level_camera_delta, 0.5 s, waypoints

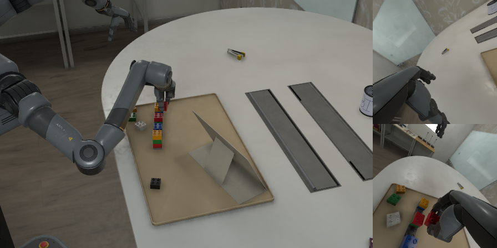R -90 1054 1461, 0 100 -1, 17 1 99, 25, tips 16 26 123, 25 68 125, 6 68 124, -14 42 56. L -258 913 1741, 0 100 0, -68 0 -73, 96, tips 17 13 122, 29 -106 123, 6 -107 125, -18 -107 121. Camera 2225, 0 62 79, 100 0 0

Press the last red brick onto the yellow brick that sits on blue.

R479524578501480499485t505535485i498480494m500482493r500500500 L500500500500500500500
